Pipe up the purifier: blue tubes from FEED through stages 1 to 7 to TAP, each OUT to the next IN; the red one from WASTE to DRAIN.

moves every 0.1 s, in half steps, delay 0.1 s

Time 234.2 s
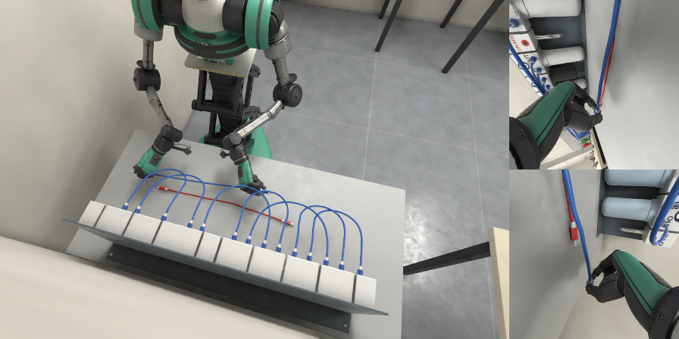C562 R381741376420560505497503400002t516534624i516559625m507545563r490543556l478542551e377715472 L504740355577560476532497595001t517464625i517440626m507455563r490457556l478458551e533717453

R519464561502482500500t503526489i505475488e461502549 L495466545500524502500t502473488i500528487
R516462548501476498500t503527488i505474487 L488462534502528501500t507473488i494526487
R510458533501470498500i503473487 L480460519503532503500t512474489i500529486e548476509
R507456521501466496500i504474488 L474458511503536503500t513475490i504527487
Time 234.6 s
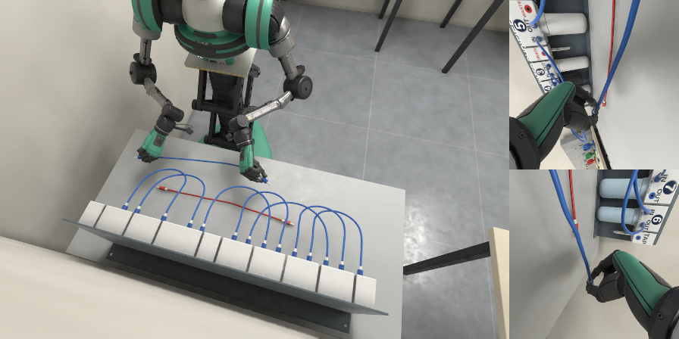C562 R385732387422561491514503401001t516535624i516558625m507545563r490543556l478542551e369715481 L501732364569561461552496585000t508463624i516442626m507455563r490457556l478458551e543714458

R505454513501464496500 L471454501501536504500t510477491i504525489
R504452509499462496500t502524490i504477489 L468452498501538504500t505483494i503518493
R503454503499462496500t502521492i503479491 L464454497501538506500t503481493i503520492
R501456496501462496500t502518493i502481492 L457454492503540505500t501484494i502517493
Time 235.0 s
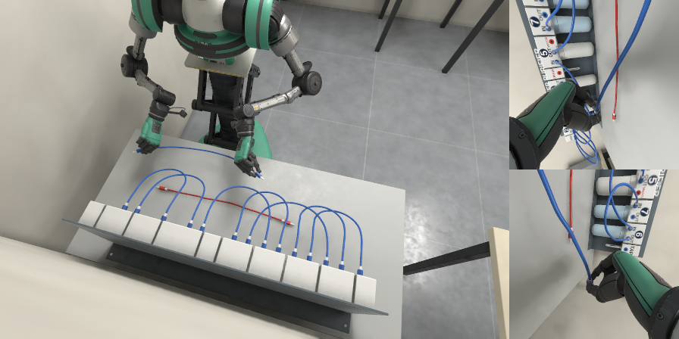C562 R386724389427563473537502407001t515536624i518559625m507545563r490543556l478542551e358710487 L495724363557563446571497571001t513464625i516441626m507455563r490457556l478458551e550709456

R500456485501462496500t504521492i503478491 L450454488503540503500t502481493i504520492
R500456477501462496500t504524490i505476489 L444456481503540503500t502478492i504523490
R498456467501464498500t504526489i505474488 L434458475503540503500t503475490i503524489
R496458458501464498500 L427460471503540503500t505473489i500524488
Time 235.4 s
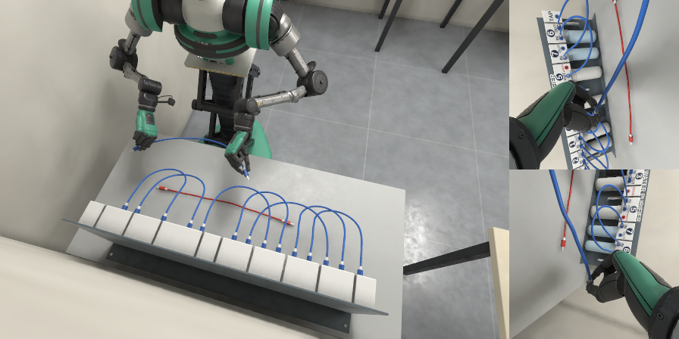C562 R387715385439565455560502420001t516535624i516559625m507545563r490543556l478542551e350703487 L484715360538565434587498549000t508463624i520443626m507455563r490457556l478458551e551704448

R495460448503466495500t503527488i505473487 L419460466503540503500t509471488i502527486
R494462442503466495500 L415462464505540503500
R493464440501466496500 L410462461505538503500t511472489
R493466438501466498500 L410466461503538503500i504527486
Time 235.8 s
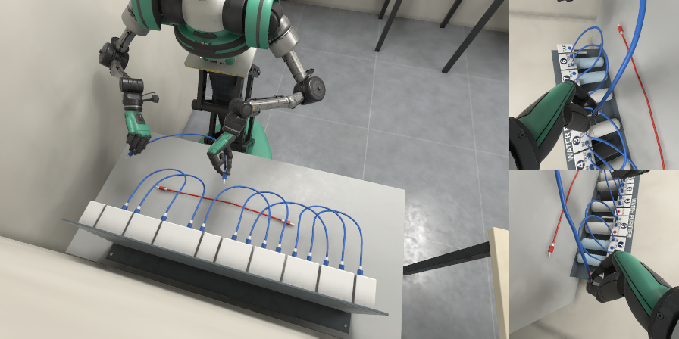C562 R386706372454567442579502439001t515536624i517558625m507545563r490543556l478542551e345696480 L464706352516568428598498520000t504462623i517444625m507455563r490457556l478458551e544701434

R493472438501468498500 L408472461503538503500
R495480437501470496500 L405480460503536503500
R493490438503472495500 L405488458503532503500
R493496438501474498500 L405496458502530501500
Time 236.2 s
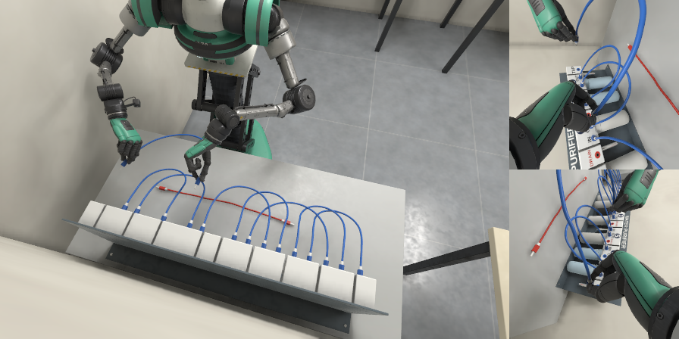C562 R386702361467569435589501455001t515536624i517558625m507545563r490543556l478542551e345691471 L447702345499569428600499498000t502462623i517445625m507455563r490457556l478458551e531698421

R492504434502478500500 L406504453502526501500
R491512432502482500500t504527489 L411510448502522501500
R487514433501486498500 L423514447502518501500t516473489
R488514437500488498500 L436516450502514500500
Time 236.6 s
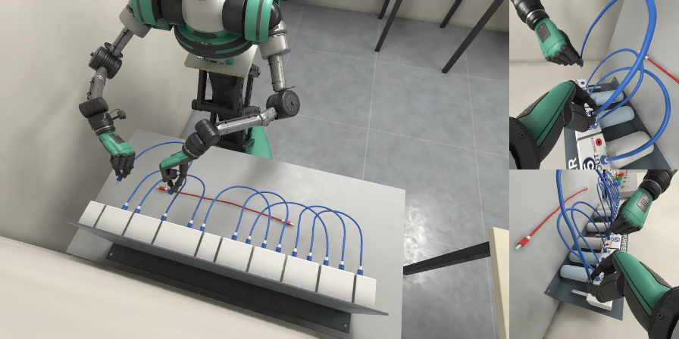C562 R384704347478570433595500469001t515536624i517558625m507545563r490543556l478542551e350688460 L428703335487570430598500481000t500461622i518446624m507455563r490457556l478458551e515692413

R489512447500490500500 L450514455500510500500
R491510457 L464512462500506500500
R494506467 L478508470
R496504476t504520493i503480492m500500499 L488506478
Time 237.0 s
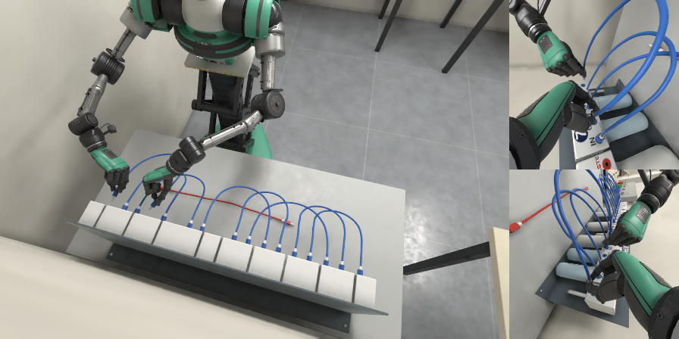C562 R382706336482571432597500474001t515536624i517559625m507545563r490543556l478542551e356686452 L419705325482571432597500475000t500461622i518446624m507455563r490457556l478458551e504687409

R497500488t503512496i501487495 Lt516480494i502517492
Rt503512496 L499502496t515487498i500510496
hold
Rt499508497i501493498 Li501511496
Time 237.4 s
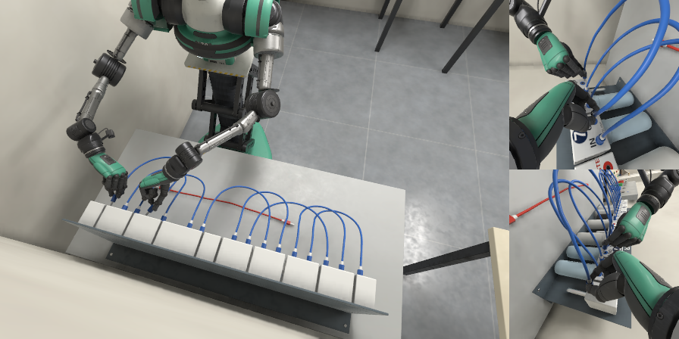C562 R381706334482571432597500474000t517541623i517552623m507545562r490543556l478542551e357685451 L418706323482571432597500475000t503464623i517444625m507455563r490457556l478458551e503687409

R500500500500498500500t499510496i501491497 Lt508484495
Rt498496502i499506503m499499512r500497510l501497509
Rt499499502i500502502 Lt503484495i502514495
Ri500500502
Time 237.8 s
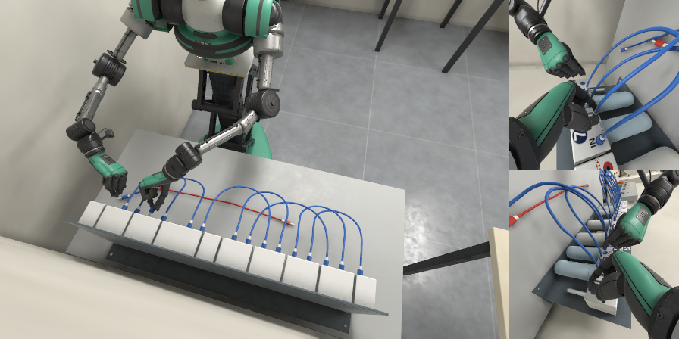C562 R381707334482571432597500475000t516540623i516554625m506543568r490541561l479539555e357685451 L418706323482571432597500475001t509464624i517443626m507455563r490457556l478458551e503687409

Rt499504500i500496500r500500503 Lt502485495
Rt500505499i501494498r500500501
Rt501517494i503483493m500500498r500501498l500501498
Rt502522491i504478490m500500497r500500497l501500497
